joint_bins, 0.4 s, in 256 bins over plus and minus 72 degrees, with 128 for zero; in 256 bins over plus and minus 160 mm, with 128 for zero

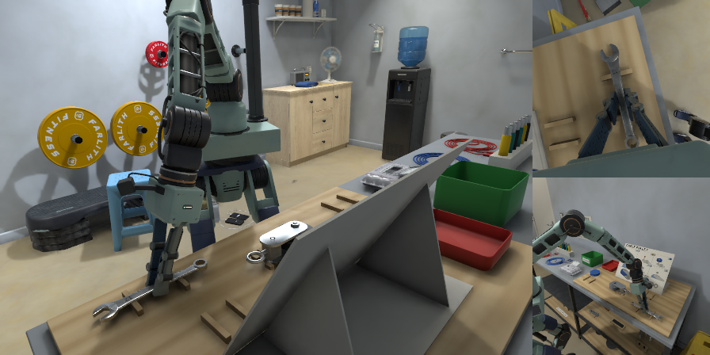R joints 25 50 10 85 -38 37 -105, 609 -273 40, 14 -31 -94, -91 -41 0, 17. Torso joints 343. Base. Camera 1168 -242 424, -89 29 -35, 32 95 -4

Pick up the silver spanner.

128 126 129 128 129 129 127 1 128 128 128 128
